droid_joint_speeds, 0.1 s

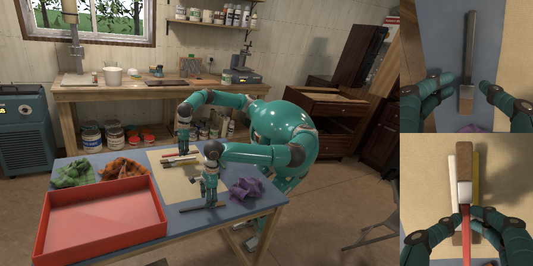R joints 131 35 -86 55 104 -91 -39, 636 -37 70, 0 -1 -100, 5 100 -1, 9, tips 0 -14 146, 12 13 147, -12 12 147. L joints 122 62 -84 61 -79 91 -70, 656 288 51, 0 0 -100, -10 -99 0, 36, tips 0 27 146, 12 -26 147, -12 -26 147. Torso joints 324. Base. Camera 1026 844 689, -43 -78 -46, -90 43 11

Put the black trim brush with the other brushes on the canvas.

[-0.02, -0.02, 0.00, -0.03, -0.01, 0.02, -0.01, 1.00, 0.000, 0.000, 0.000, 0.000, 0.000, 0.000, 0.000, 0.000, 0.000, 0.00, 0.00, 0.00, 0.00, 0.00, 0.00, 0.00, 0.72, 0.000, 0.000, 0.000, 0.000, 0.000, 0.000, 0.000, 0.000, 0.000, 0.000, 0.000, 0.000, 0.00]
